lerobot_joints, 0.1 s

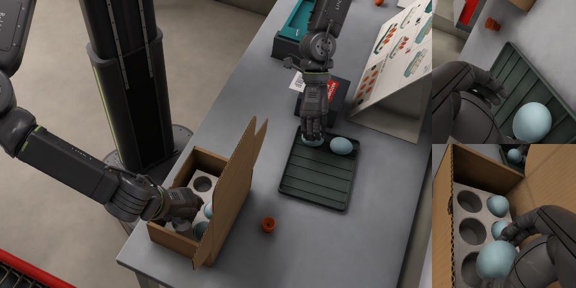R joints 63 47 -93 78 -65 45 109, 507 -193 87, -1 0 -100, 14 99 0, 38, tips 13 13 104, 20 64 105, 5 64 105, -8 36 47, -18 35 43. L joints 78 52 -126 102 10 -21 50, 489 209 69, 25 17 -95, -56 83 0, 53, tips 12 -7 105, 18 -72 106, 3 -72 106, -10 -73 102, -23 -73 92. Torso joints 903. Base. Camera 922 -400 989, -47 34 -82, 58 81 0
{"right_j1.pos": 63.2, "right_j2.pos": 47.0, "right_j3.pos": -93.0, "right_j4.pos": 77.7, "right_j5.pos": -64.6, "right_j6.pos": 44.9, "right_j7.pos": 108.9, "right_grip.pos": 47, "right_thumb_x.pos": 13.0, "right_thumb_y.pos": 13.5, "right_thumb_z.pos": 104.4, "right_index_x.pos": 19.8, "right_index_y.pos": 64.3, "right_index_z.pos": 105.2, "right_middle_x.pos": 5.3, "right_middle_y.pos": 63.8, "right_middle_z.pos": 105.2, "right_ring_x.pos": -8.2, "right_ring_y.pos": 35.7, "right_ring_z.pos": 47.0, "right_little_x.pos": -18.2, "right_little_y.pos": 34.9, "right_little_z.pos": 43.0, "left_j1.pos": 78.1, "left_j2.pos": 51.8, "left_j3.pos": -126.0, "left_j4.pos": 102.1, "left_j5.pos": 10.2, "left_j6.pos": -20.7, "left_j7.pos": 50.0, "left_grip.pos": 66, "left_thumb_x.pos": 12.4, "left_thumb_y.pos": -6.6, "left_thumb_z.pos": 104.7, "left_index_x.pos": 18.1, "left_index_y.pos": -72.0, "left_index_z.pos": 105.7, "left_middle_x.pos": 3.3, "left_middle_y.pos": -72.1, "left_middle_z.pos": 105.5, "left_ring_x.pos": -10.3, "left_ring_y.pos": -72.7, "left_ring_z.pos": 102.3, "left_little_x.pos": -22.9, "left_little_y.pos": -72.7, "left_little_z.pos": 92.4, "t1.pos": 902.6, "forward.pos": 0.0, "left.pos": 0.0, "turn_left.pos": 0.0}

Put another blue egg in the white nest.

{"right_j1.pos": 62.8, "right_j2.pos": 46.7, "right_j3.pos": -92.9, "right_j4.pos": 77.1, "right_j5.pos": -64.4, "right_j6.pos": 44.7, "right_j7.pos": 108.4, "right_grip.pos": 29, "right_thumb_x.pos": 13.7, "right_thumb_y.pos": 26.3, "right_thumb_z.pos": 102.4, "right_index_x.pos": 19.8, "right_index_y.pos": 59.9, "right_index_z.pos": 104.6, "right_middle_x.pos": 5.3, "right_middle_y.pos": 57.5, "right_middle_z.pos": 103.8, "right_ring_x.pos": -8.3, "right_ring_y.pos": 35.5, "right_ring_z.pos": 47.2, "right_little_x.pos": -17.5, "right_little_y.pos": 34.2, "right_little_z.pos": 43.5, "left_j1.pos": 77.2, "left_j2.pos": 51.5, "left_j3.pos": -125.5, "left_j4.pos": 101.2, "left_j5.pos": 9.6, "left_j6.pos": -20.4, "left_j7.pos": 50.3, "left_grip.pos": 66, "left_thumb_x.pos": 12.4, "left_thumb_y.pos": -6.2, "left_thumb_z.pos": 104.7, "left_index_x.pos": 18.1, "left_index_y.pos": -72.2, "left_index_z.pos": 105.7, "left_middle_x.pos": 3.4, "left_middle_y.pos": -71.8, "left_middle_z.pos": 105.5, "left_ring_x.pos": -10.3, "left_ring_y.pos": -72.1, "left_ring_z.pos": 102.3, "left_little_x.pos": -23.2, "left_little_y.pos": -75.9, "left_little_z.pos": 91.1, "t1.pos": 902.5, "forward.pos": 0.0, "left.pos": 0.1, "turn_left.pos": 0.0}
